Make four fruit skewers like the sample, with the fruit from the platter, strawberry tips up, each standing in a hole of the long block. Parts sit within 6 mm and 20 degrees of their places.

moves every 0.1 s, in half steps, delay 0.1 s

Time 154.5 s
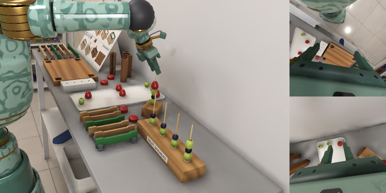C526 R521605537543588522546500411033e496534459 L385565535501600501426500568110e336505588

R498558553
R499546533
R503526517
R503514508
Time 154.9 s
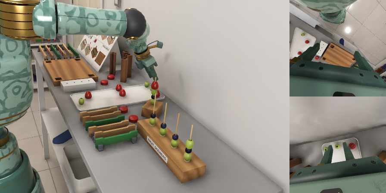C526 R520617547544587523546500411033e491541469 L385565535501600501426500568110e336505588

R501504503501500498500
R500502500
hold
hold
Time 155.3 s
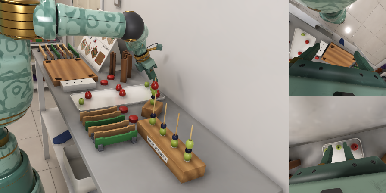C526 R520618548544587523546500411033e491542469 L385565535501600501426500568110e336505588

hold
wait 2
R500510500
R500522500
R500538500
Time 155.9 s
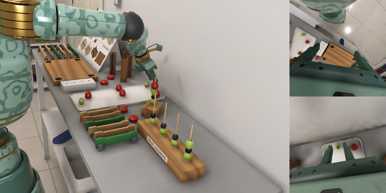C526 R520621548544587523546500411033e490543470 L385565535501600501426500568110e336505588

R499546502
R497542501
R498528499
R498514499
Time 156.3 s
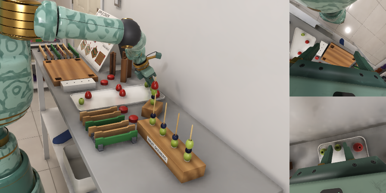C526 R520629548544587523546500411033e489549472 L385565535501600501426500568110e336505588

hold
hold
R501498498500500500485
hold
hold
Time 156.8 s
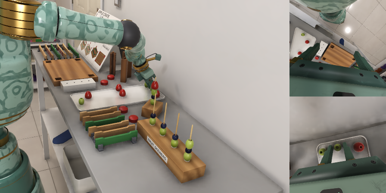C526 R520630548544587523546500411033e488549472 L385565535501600501426500568110e336505588

hold
hold
hold
hold
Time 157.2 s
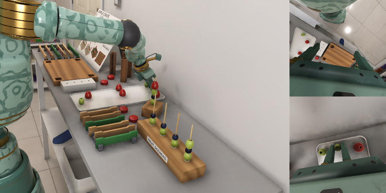C526 R520630548544587523546500411020e488549472 L385565535501600501426500568110e336505588

hold
R500484500
R499464497
R500436487
R501416471499500502500e527440460
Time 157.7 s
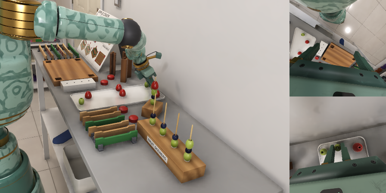C526 R520625548544587523546500411020e491545469 L385565535501600501426500568110e336505588

R502408452e530432444
R503410436498500504500
R503418421
R505426413496500503500
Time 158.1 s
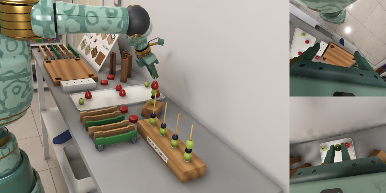C526 R521604535543587523546500411020e497532454 L385565535501600500426500568110e336505588

R504434406496500503500
R504440402497500505500
R505448395
R504456393496500503500
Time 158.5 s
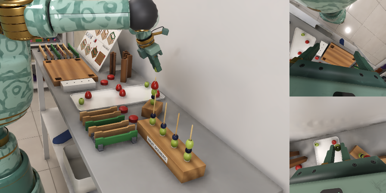C526 R521593517541589522546501411020e499526432 L385565535501600500426500568110e336505588

R505464391496500504500
R504468388496502504500
R505474386496502504500
R506480385
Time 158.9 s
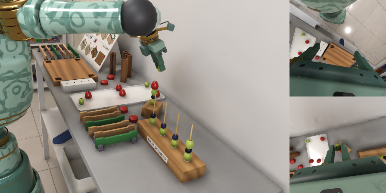C526 R522585495539590520546500411020e495527409 L385565535501600500426500568110e336505588

R507486383498500504500
R505490382496500504500
R504496384
R504502384496502503500
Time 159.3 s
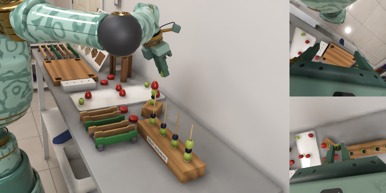C526 R523582471536591519547500412020e484534388 L385565535501600500426500568110e336505588

R505506382498502504500e428550424
R504508384497500505500e427556432
R503514386e426550443
R503518390496502503500e427542450
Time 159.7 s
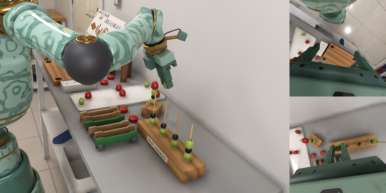C526 R524584447534592519547501412020e469545373 L385565535501600501426500568110e336505588

R503516410
R503512436
R501506462
R501504480
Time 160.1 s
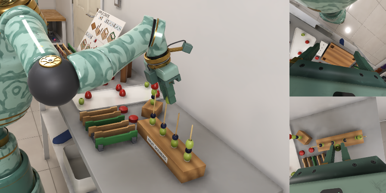C526 R525587430534592518546500411020e459550367 L385565535501600501426500568110e336505588

R500502491
R500502496
hold
R500502500
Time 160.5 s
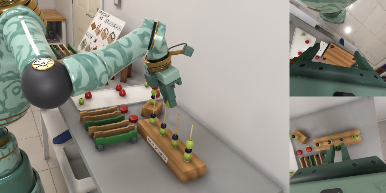C526 R525587429534593517546500411020e458550367 L385565535501600501426500568110e336505588

hold
R500502500
hold
R498500499
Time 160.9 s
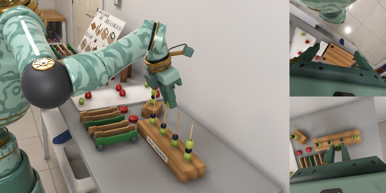C526 R525588429534593517546500411020e458550367 L385565535501600501426500568110e336505588

hold
hold
R512500499504500493500
R524500496508500484500e485526499
R530502493509500482500e481528497
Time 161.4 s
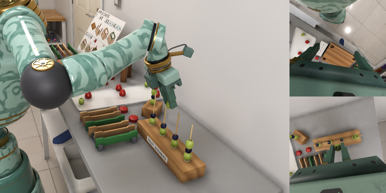C526 R526588428537591519546500411020e457552367 L385565535501600501426500568110e336505588

R528504494507500486500e488524501
R521506495
R513508497502500496500
R504510500
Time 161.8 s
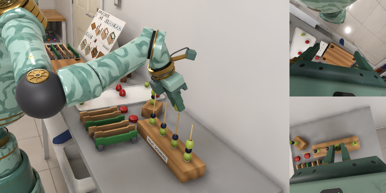C526 R532589427544587523546500411020e455555367 L385565535501600501426500568110e336505588

R500514500
R500518500
R500522500
R500532500e495512502
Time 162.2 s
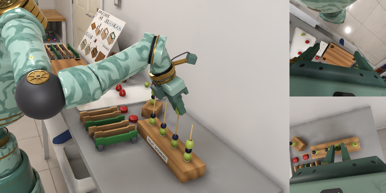C526 R532594428544587523546500411020e455556367 L385565535501600501426500568110e336505588

R498544499e492518503
R499558497e492518503
R499564497e492518503
R498552499e496516504
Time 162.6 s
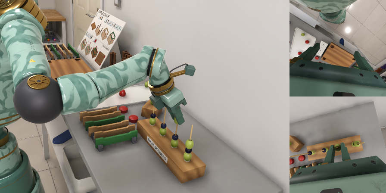C526 R532605427544587523546500411020e453560367 L385565535501600501426500568110e336505588

R498532499
R498516499
hold
hold
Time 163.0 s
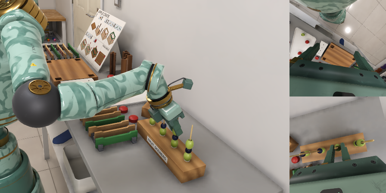C526 R532610427544587523546500411020e453561367 L385565535501600501426500568110e336505588

hold
hold
R500498500500500500513
hold
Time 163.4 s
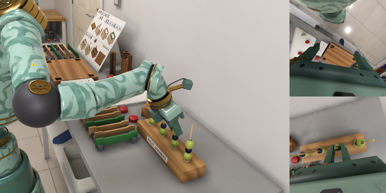C526 R532610427544587523546500411031e453561367 L385565535501600501426500568110e336505588

hold
hold
R495492497
R489480495
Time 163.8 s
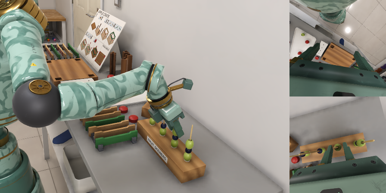C526 R531609427544587523546500411033e452561367 L385565535501600501426500568110e336505588

R479456496e488492492
R470428501499504502500e490482488
R463412515499506502500e502474492
R459412538499508502500e521468499
